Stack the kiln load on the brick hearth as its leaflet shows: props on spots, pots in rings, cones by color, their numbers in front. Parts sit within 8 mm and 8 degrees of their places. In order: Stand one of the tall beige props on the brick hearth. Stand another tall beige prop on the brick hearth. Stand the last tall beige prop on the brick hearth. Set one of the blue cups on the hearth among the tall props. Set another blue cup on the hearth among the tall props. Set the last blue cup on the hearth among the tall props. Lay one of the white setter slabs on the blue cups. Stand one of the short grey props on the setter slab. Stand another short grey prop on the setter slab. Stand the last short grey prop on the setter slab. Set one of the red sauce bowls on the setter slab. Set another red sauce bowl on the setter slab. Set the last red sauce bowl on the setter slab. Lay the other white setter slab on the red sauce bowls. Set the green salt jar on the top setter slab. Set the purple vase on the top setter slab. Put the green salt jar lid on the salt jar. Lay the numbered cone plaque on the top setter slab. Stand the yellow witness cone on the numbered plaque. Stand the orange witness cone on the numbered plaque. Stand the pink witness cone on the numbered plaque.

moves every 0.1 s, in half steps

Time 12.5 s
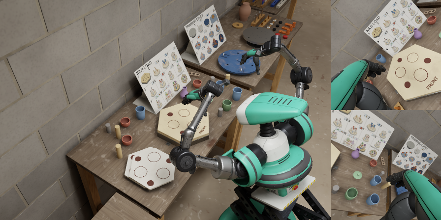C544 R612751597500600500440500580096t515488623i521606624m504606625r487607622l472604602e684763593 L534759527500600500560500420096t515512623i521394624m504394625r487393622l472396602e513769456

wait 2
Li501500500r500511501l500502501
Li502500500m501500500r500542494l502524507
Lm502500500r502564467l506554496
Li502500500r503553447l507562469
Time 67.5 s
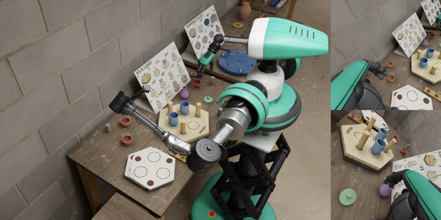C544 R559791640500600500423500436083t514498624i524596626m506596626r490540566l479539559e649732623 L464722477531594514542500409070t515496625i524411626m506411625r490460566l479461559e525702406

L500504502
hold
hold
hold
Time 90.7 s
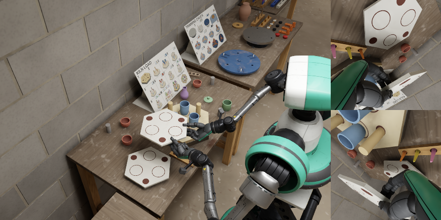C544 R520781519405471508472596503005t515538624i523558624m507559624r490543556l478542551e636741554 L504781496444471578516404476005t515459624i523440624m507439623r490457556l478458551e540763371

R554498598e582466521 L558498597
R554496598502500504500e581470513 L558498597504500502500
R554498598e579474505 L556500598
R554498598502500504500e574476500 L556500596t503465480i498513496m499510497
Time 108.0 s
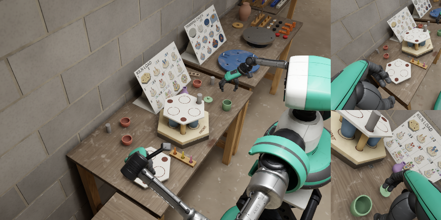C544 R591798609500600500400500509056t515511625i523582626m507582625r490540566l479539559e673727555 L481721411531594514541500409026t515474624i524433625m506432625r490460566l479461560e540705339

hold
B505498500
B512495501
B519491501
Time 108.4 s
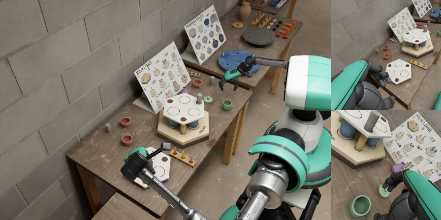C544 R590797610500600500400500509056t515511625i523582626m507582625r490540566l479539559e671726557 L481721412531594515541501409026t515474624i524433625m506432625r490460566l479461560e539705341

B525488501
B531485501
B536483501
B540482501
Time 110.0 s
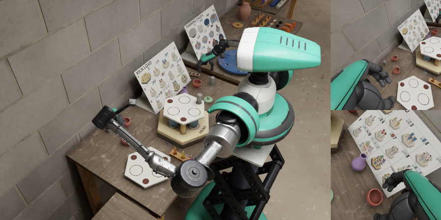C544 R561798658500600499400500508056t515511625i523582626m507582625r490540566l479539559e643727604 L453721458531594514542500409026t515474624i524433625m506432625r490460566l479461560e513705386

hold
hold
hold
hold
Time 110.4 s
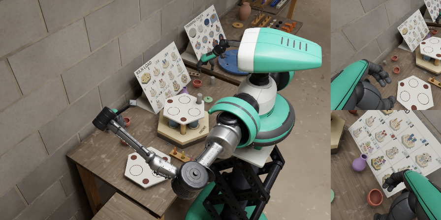C544 R561798658500600500400500508056t515511625i523582626m507582625r490540566l479539559e643727604 L454721458531594514542500409026t515474624i524433625m506432625r490460566l479461560e513705386

hold
hold
R523514516
R547530534
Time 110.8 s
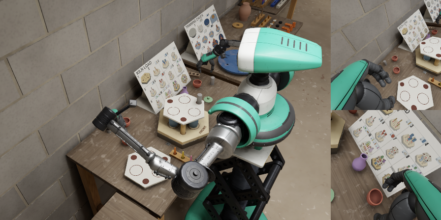C544 R561798658500600500400500508056t515511625i523582626m507582625r490540566l479539559e643727604 L454721458531594515542500409026t515474624i524433625m506432625r490460566l479461560e513705386

R564542545500502500500
R564544547
R547548532
R521546514
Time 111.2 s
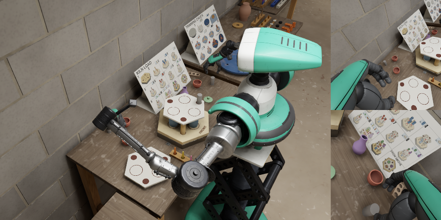C544 R575808667500600499400500509056t515511625i523582626m507582625r490540566l479539559e642731603 L454721458531594514542500409026t515474624i524433625m506432625r490460566l479461560e513705386

R506530503502500500500
hold
hold
hold
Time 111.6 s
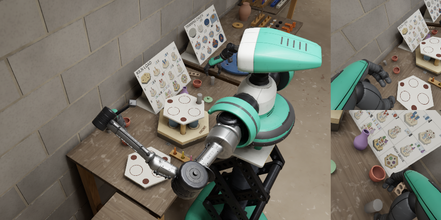C544 R575812668500600500400500509056t515511625i523582626m507582625r490540566l479539559e640734603 L454721458531594514542500409026t515474624i524433625m506432625r490460566l479461560e513705386

R504516504t500503500i500498500m500497500
R504532506t500505500i500495500m500495500
R502540504
R502540504t500504500i500495500m500495500
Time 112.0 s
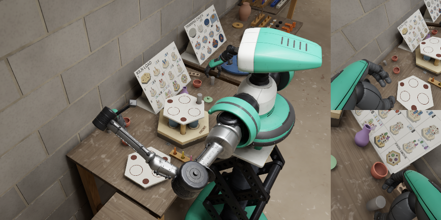C544 R576818669500600500400500509048t515515625i523578626m507578625r490540566l479539559e637737602 L454721458531594514542500409026t515474624i524433625m506432625r490460566l479461560e513705386

R502540502t500504500i500494500m500495500
R500534500t500504500m500495500
R500520500t500504500i500494500m500495500
R500506500t500505500i500494500m500495500
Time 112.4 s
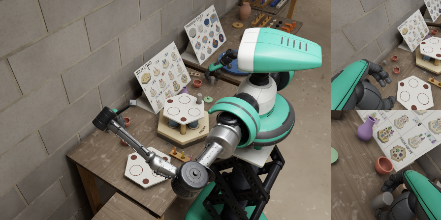C544 R576825669500600500400500508038t515519625i523572626m507573625r490540566l479539559e632742602 L454721458531594514542500409026t515474624i524433625m506432625r490460566l479461560e513705386

Rt500505500i500494500m500495500
Rt500505500i500494500m500495500
Rt500505500i500494500m500495500
Rt499505500i500494500m500495500
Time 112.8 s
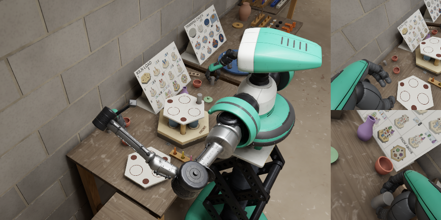C544 R576825669500600500400500509026t516525625i524565626m507566625r490540566l479539559e633742602 L454721458531594514542500409026t515474624i524433625m506432625r490460566l479461560e513705386

R500500500t499506500i500493500m500495500
Rt500501500i500499500m500494500
Rt501506499i500496499m500498499
Rt501512497i499494498m499496498r500501498l500500498
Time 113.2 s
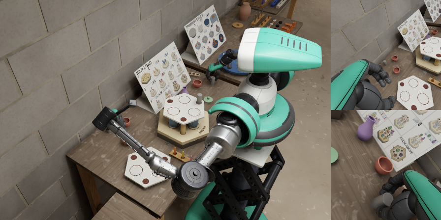C544 R576824669500600500400500509023t515525625i524563626m507563626r490540566l479539559e633742602 L454721458531594515542500409026t515474624i524433625m506432625r490460566l479461560e513705386

Rt502516495i499492497m499496497r500500497
Rt501512497i499494498l500500497
R498488498t501512497i499493498r500500497
R496468496r500500497l501500498
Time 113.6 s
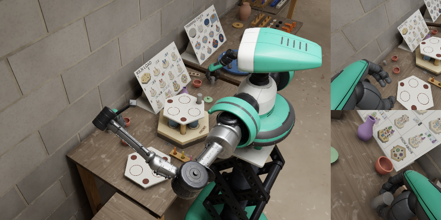C544 R576824669500600500400500509021t515527624i524563626m506563625r491540563l479540557e633741602 L454721458531594514542500409026t515474624i524433625m506432625r490460566l479461560e513705386

R487448483l501501498
R468436457500498500500i498492497r500500497l501501498e553446508
R452430434500494500500t502514496i498491497m500495498l500500498
R443424418498490500500t502515496m500494498r499500497l500500498
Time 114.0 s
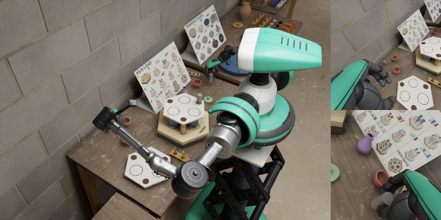C544 R570812661500600501400500507021t515527624i524563626m506563625r491540559l479540554e643731603 L454721458531594514542500409026t515474624i524433625m506432625r490460566l479461560e513705386

R437420413498486500500r499501498l500500498
R435418413498484500500
R435418413498484500500r500501499l500501498
R437418413500484500500
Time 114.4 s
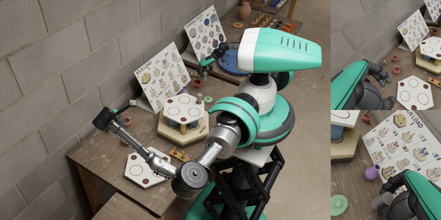C544 R557795642500600500400500496021t515527624i524563626m506563625r490541557l479541552e648722603 L454721458531594514542500409026t515474624i524433625m506432625r490460566l479461560e513705386

R438422409500484502500
R440430403498484502500r500501499
R441438397498486500500
R443446392498486500500
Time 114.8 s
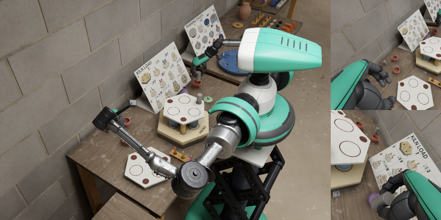C544 R544780622500600501401500485021t515527624i524563626m506563625r490542556l478541551e646721604 L454721458531594514542500409026t515474624i524433625m506432625r490460566l479461560e513705386

R446456386498484500500r499502499l500501500
R450468380500484500500e465522509
R456478377500484500500
R459486375498484500500
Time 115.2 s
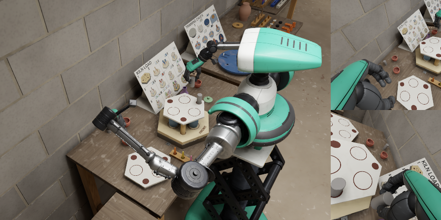C544 R533773597500600501403500474021t515527624i524563626m506563625r489543556l478542551e639726606 L454721458531594514542500409026t515474624i524433625m506432625r490460566l479461560e513706386

R463496371498484500500
R465502370500484502500
R469506370500486502500
R469506370498486500500
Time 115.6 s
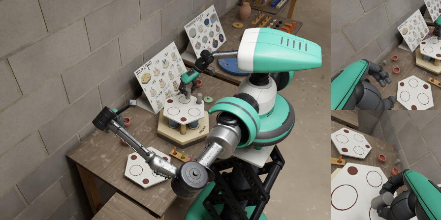C544 R525774570500600501407500464021t515527624i524563626m506563625r489543556l478542551e627736605 L454721458531594514542500409026t515474624i524433625m506432625r490460566l479461560e513706386

R469506374498488500500
R472508384500492500500
R478514409
R487524445
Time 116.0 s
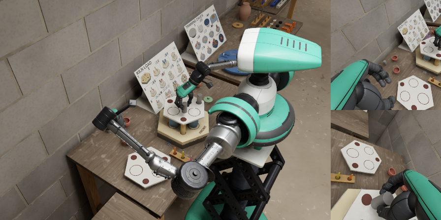C544 R520775548500600500409500458021t515527624i524563626m506563625r489543556l478542551e610745601 L454721458531594514542500409026t515474624i524433625m506432625r490460566l479461560e513706386

R496524474
R501512492
Rt503515496i498490497
R500500500
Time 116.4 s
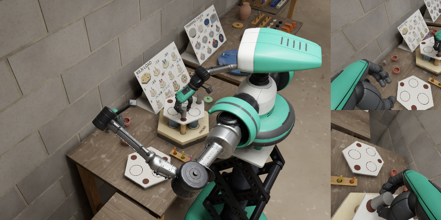C544 R519779543500600500409500458021t515527624i524563626m506563625r489543556l478542551e609747600 L454721458531594514542500409026t515474624i524433625m506432625r490460566l479461560e513706386

hold
R500508502
R500520504e508498501
R500528504
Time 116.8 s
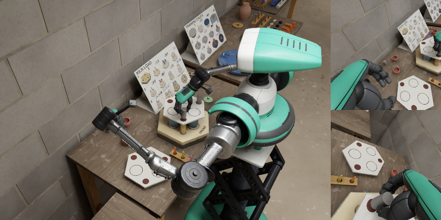C544 R519781543500600500409500458021t516527624i524563626m506563625r489543556l478542551e610748599 L454721458531594515542500409026t515474624i524433625m506432625r490460566l479461560e513706386

R500528502
R502522502
R500510500
hold
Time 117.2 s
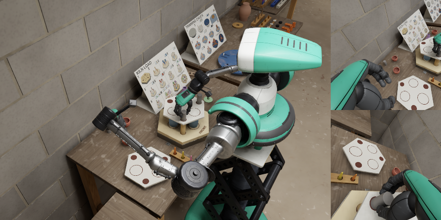C544 R519785543500600500409500458021t516527624i524563626m506563625r489543556l478542551e611748599 L454721458531594514542500409026t515474624i524433625m506432625r490460566l479461560e513705386

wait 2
Rt500508498i499495498m500498499
R500500500t499500500i500499500m500499500
Rt500499500i500501500m500501500
Rt500499500i500502500m500502500
Rt500498500i500503500m500503500
Rt500498500i500503500m500503500
Rt500492500i500510500m500509500r500498504l501498502
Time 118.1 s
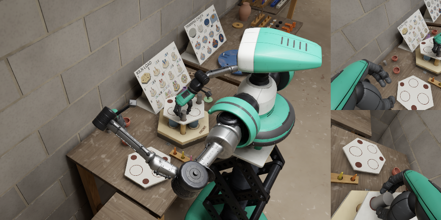C544 R519786543500600500409500458027t515524625i524566626m506566625r489543556l478542551e611748599 L454721458531594514542500409026t515474624i524433625m506432625r490460566l479461560e513705386

Ri500510500m500509500r500499503l500499503
Rt500496500m500508500r500498507l501498506
Rr500500504l500499503
R502494500r500500504l501498504 L499502506t500504500i500495500m500496500
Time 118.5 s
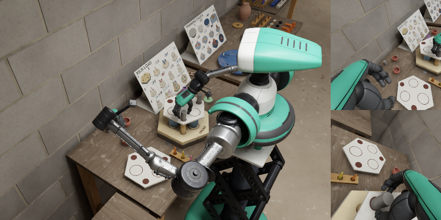C544 R519786543500600500409500458042t515518625i524576626m506575625r490541562l478540556e611748599 L454721458531594514542500409026t515474624i524433625m506432625r490460566l479461560e513705386

R502478500r500500502l501499503 L487512533t500510500i500490500m500490500
R500462502r500500502 L473526562498498502500t500514500i500486500m500486500
R501450506i499499500r500500502 L462538592496496504500
R507446515l500500501 L455546608497494506500
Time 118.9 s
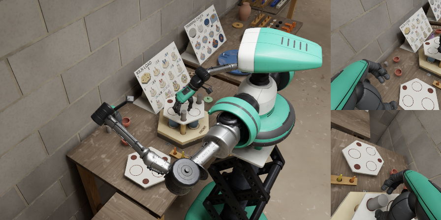C544 R519779544500600500409500458042t515518625i524576626m506575625r490541564l479539559e610746600 L449726469530594514543499410051t515486624i524420625m506420625r490460566l479461560e506707392

R525446540496504500500r500499501 L452548616497494508500
R542446567494508499500 L454546616495492510500
R555444586490512497500r500499501 L456546616495492510500
R562442597488516497500 L454546616497492510500e449514583
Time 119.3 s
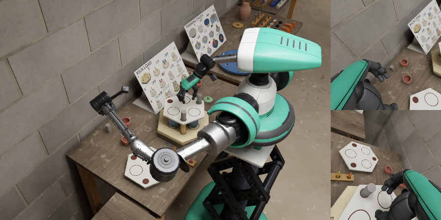C544 R527767556500600496407499463042t515518625i523575626m506575625r490540566l479539559e622737605 L438736494524596511547498412055t515489624i524418625m506418625r490460566l479461560e493712407

R563442601488520497500 L452548616497492510500
R563442601488520497500 L452546616495492510500
R563440599486518497500 L452546616495492510500
R563440601486518495500 L453544610497494508500
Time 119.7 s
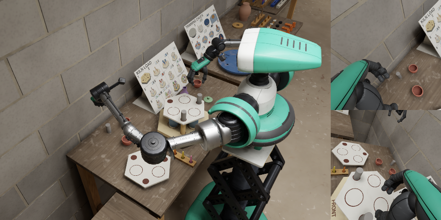C544 R538756574500599488403497475042t515518625i523575626m506575625r490540566l479539559e645719605 L430745515520598509551498414055t515489624i524418625m506418625r490460566l479461560e484715429

R563440603486520495500 L462536592499496506500
R563442601488520497500 L471528567
R563440599488520497500 L485514533500498504500
R563440599488520497500e539454467 L495504508
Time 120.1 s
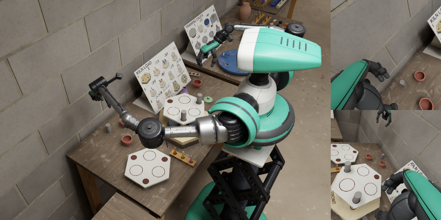C544 R553742597499597478400497491042t515518625i523575626m506575625r490540566l479539559e659700597 L422752533517598508553498415055t515489624i524418625m506418625r490460566l479461560e481716445

R565440599486518497500
R565442599486518497500
R563444599488516495500
R558446595492514495500
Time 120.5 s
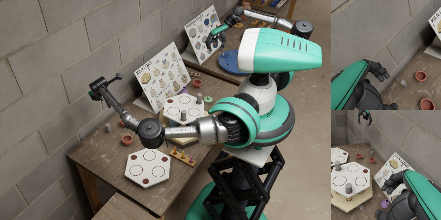C544 R567729617497595469400498505042t515518625i523575626m506575625r490540566l479539559e664696593 L422752533516598508553499415055t515489624i524418625m506418625r490460566l479461560e482716445

R549456578494508497500
R537468555498504498500 L500500500
R518484529
R505496508500500498500
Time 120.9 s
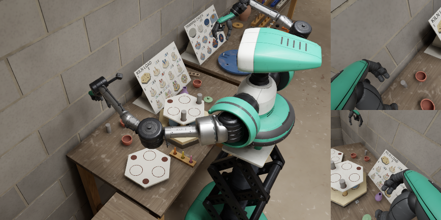C544 R575722630496594466400499509042t515518625i523575626m506575625r490540566l479539559e662698595 L422752533515598508553499416055t515489624i524418625m506418625r490460566l479461560e482716445

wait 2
R500500500
hold
L500498500
L498498502
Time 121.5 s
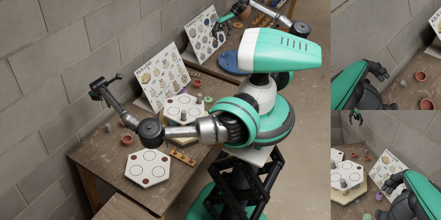C544 R575722630497594466400500509042t515518625i523575626m506575625r490540566l479539559e662698595 L422752533516598508553499416055t515489624i524418625m506418625r490460566l479461560e482716445

hold
L500500500
hold
hold
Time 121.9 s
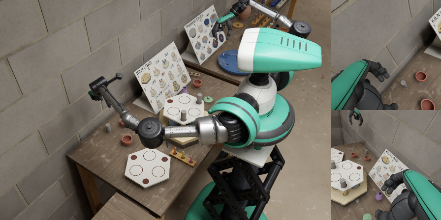C544 R575722630497594466400500509042t515518625i523575626m506575625r490540566l479539559e662698595 L422752533516598508553499416055t515489624i524418625m506418625r490460566l479461560e482716445

R500502500 L500504500
R498514500e500512500 L500514500e500526502
R498528500e498528500 L500528500e498552504
R498542500e498540500 L500544500e496570504
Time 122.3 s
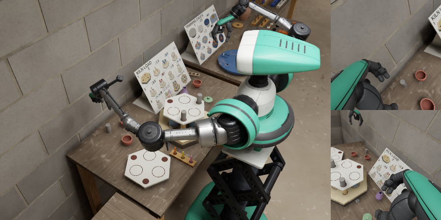C544 R574726630497594466400500509042t515518625i523575626m506575625r490540566l479539559e662701595 L422757533516598508553499415055t515489624i524418625m506418625r490460566l479461560e481721446

R500550502e500542498 L498550500e496574504
R500554502e500538498 L498556500e496572504
R500548500e500536498 L500550500e496564502
R500538498e498536498 L500538500e494556502
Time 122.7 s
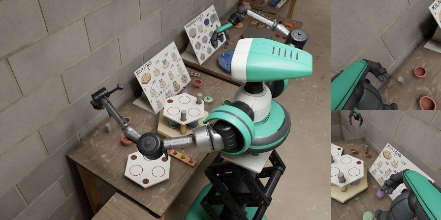C544 R574737630497594466400500509042t515518625i523575626m506575625r490540566l479539559e662709595 L422768533516598508553499415055t515489624i524418625m506418625r490460566l479461560e481737446

R500538500500500498500e498536498 L500536500e494554502
R500538500e498536500 L500538500e494554501
R500538500e498536498 L500540500e494554501
R500538500e500536498 L500538500e492554501
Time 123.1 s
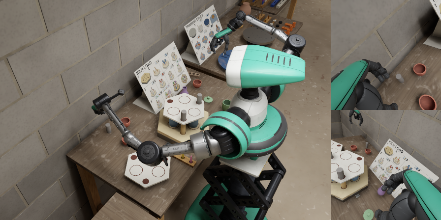C544 R574746630498594466400501509042t515518625i523575626m506575625r490540566l479539559e661717594 L422777533516598508553499415055t515489624i524418625m506418625r490460566l479461560e480748446

R500540500e498538496 L500540500e492556503
R500540500e498540498 L500540500e492558503
R500540500e500540496 L500540500e492558503
R502538500e500538496 L500538498e492556503
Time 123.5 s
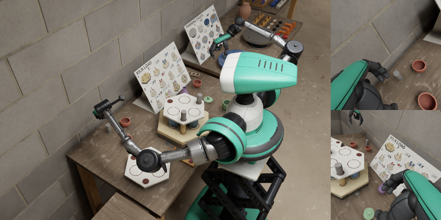C544 R574754630498594466400501509042t515518625i523575626m506575625r490540566l479539559e661725594 L422785533516598508553499415055t515489624i524418625m506418625r490460566l479461560e478760446

R502536498e500538496 L502536498e492556503
R502534498e500540496 L502532500e492556503
R502528498500500502500e498542496 L500524500e490556505
R502514500e498536498 Le493544507
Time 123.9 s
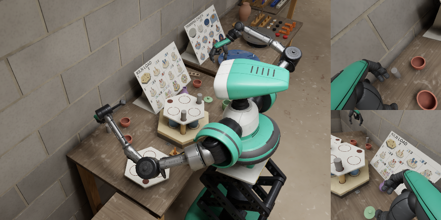C544 R574761630497594466400500509042t515518625i523575626m506575625r490540566l479539559e661733593 L422792533516598509553499416055t515489624i524418625m506418625r490460566l479461560e477773447

R502502500e500518500 L500498500
L502494500500500502500
hold
L502506498
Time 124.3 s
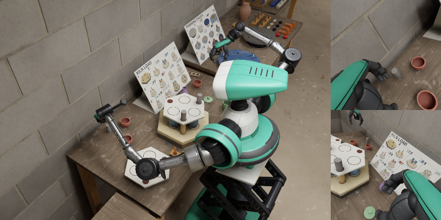C544 R575761630497594466400500509042t515518625i523575626m506575625r490540566l479539559e661735593 L422791533515599509554499416055t515489624i524418625m506418625r490460566l479461560e476775447

R498502500
L495508508498498500500
L487522531496496504500
L479536556495492508500
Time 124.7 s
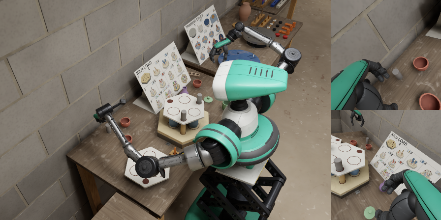C544 R575761630497594466400500509042t515518625i523575626m506575625r490540566l479539559e661735593 L420794537513599507555499417055t515489624i524418625m506418625r490460566l479461560e476775450

L470552579491488513500
L466558591489486517500
L467558589489486517500
L474554570493490515500
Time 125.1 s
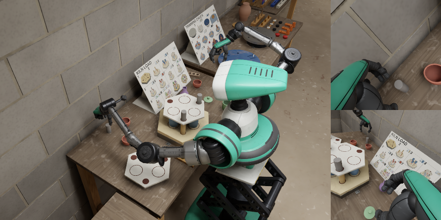C544 R575761630497594466400500509042t515518625i523575626m506575625r490540566l479539559e661735593 L413805555503600500563498422055t515489624i524418625m506418625r490460566l479461560e477773467

L485552541497494508500
L493544517
L496524504
hold
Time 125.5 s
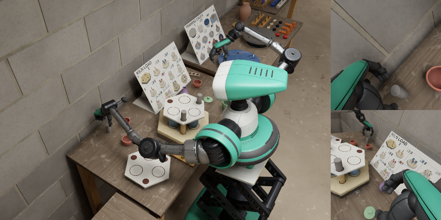C544 R575761630497594466400500509042t515518625i523575626m506575625r490540566l479539559e661735593 L411812558501600500564499423055t515489624i524418625m506418625r490460566l479461560e479774474

hold
hold
hold
L502518502t500494500i500505500m500504500
L504534504m500505500
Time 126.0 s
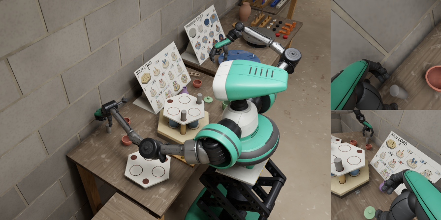C544 R575761630497594466400500509042t515518625i523575626m506575625r490540566l479539559e661735593 L412815558501600500564499423051t515486624i524420625m506420625r490460566l479461560e479774474

L504542504i500505500
L502538502t500496500i500505500m500504500
L502538502t500496500i500505500m500504500
L500534500i500505500m500504500
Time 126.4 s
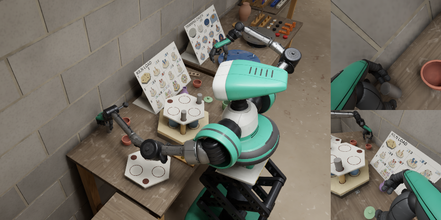C544 R575761630497594466400500509042t515518625i523575626m506575625r490540566l479539559e661735593 L412823559501600500564499423040t515481624i524427625m506425625r490460566l479461560e481777475

L500520500t500497500i500505500m500504500
L500506500t500497500i500504500m500504500
Lt500497500i500504500m500504500
Lt500497500i500504500m500504500
